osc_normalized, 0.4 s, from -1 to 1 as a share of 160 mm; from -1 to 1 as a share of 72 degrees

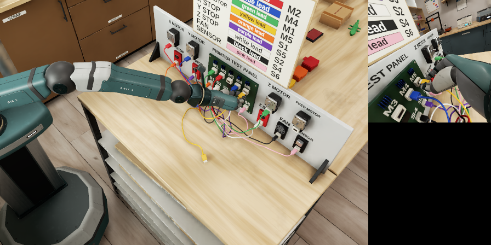R 594 710 151, -1 88 -47, 100 2 1, 5, tips 17 31 126, 16 57 125, 7 45 62. Base. Camera 1034 24 1009, -45 42 -78, 69 72 -1

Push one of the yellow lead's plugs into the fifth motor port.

[0.002, 0.016, -0.001, 0.000, 0.000, 0.000, 1.00, -0.003, -0.006, 0.000, -0.002, 0.007, 0.002, 0.000, 0.000, 0.006, 0.000, 0.000, 0.000]
